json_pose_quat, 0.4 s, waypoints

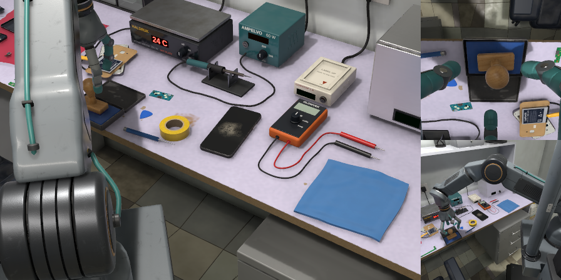R 78 638 103, 0 0 -100, -27 96 0, 76, tips 0 -46 147, 40 23 146, -40 23 146. Camera 166 -547 874, 10 77 -64, 99 -16 -4
{"arm": {"position": [0.078, 0.638, 0.103], "rotation": [0.001, -0.136, 0.991, 0.000], "gripper": 0.076, "thumb": [0.000, -0.046, 0.147], "index": [0.040, 0.023, 0.146], "middle": [-0.040, 0.023, 0.146]}}

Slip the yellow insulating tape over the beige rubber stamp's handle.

{"arm": {"position": [0.213, 0.557, 0.097], "rotation": [0.000, -0.165, 0.986, 0.002], "gripper": 0.077}}
